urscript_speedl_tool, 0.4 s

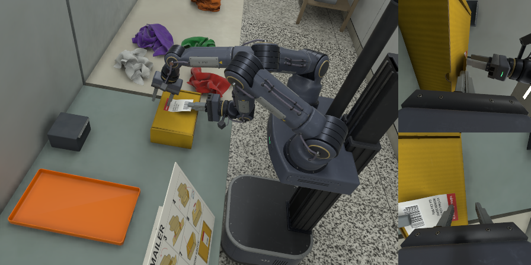R -57 860 958, -21 98 3, -97 -21 12, 51. L 64 860 940, -95 21 24, -20 -98 5, 0. Base. Camera 958, 8 73 68, 99 -11 0

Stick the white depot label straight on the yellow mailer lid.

speedl(in_tool([-0.001, 0.001, 0.006, 0.00, 0.00, 0.00]), a=5) # right
rq_move(135) # right
speedl(in_tool([0.001, 0.002, -0.001, 0.00, 0.00, 0.00]), a=5) # left
rq_move(227) # left
set_base([0.000, 0.000, 0.000])
